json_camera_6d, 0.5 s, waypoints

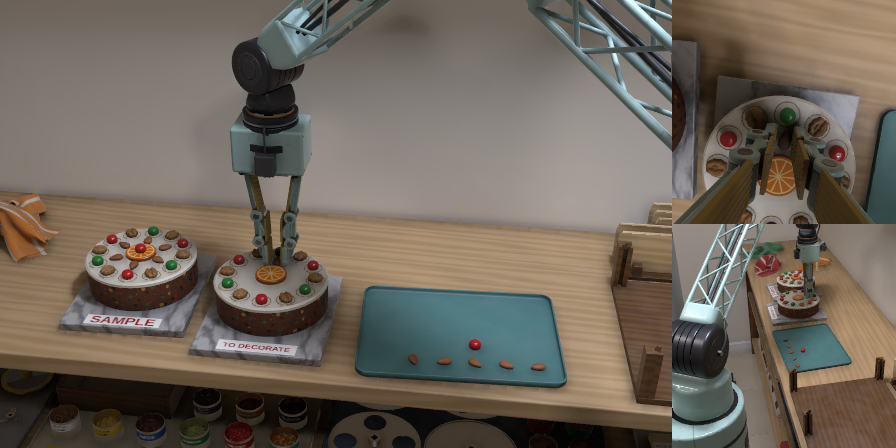R -103 45 1547, 0 87 49, 99 7 -13, 19. Camera 883, 0 -88 -48
{"arm": {"position": [-0.103, 0.045, 1.547], "rotation": [0.149, -0.480, 0.864, 0.989, 0.068, -0.132], "gripper": 0.019}}

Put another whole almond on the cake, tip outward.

{"arm": {"position": [-0.088, 0.011, 1.513], "rotation": [0.123, -0.483, 0.867, 0.992, 0.057, -0.109], "gripper": 0.026}}
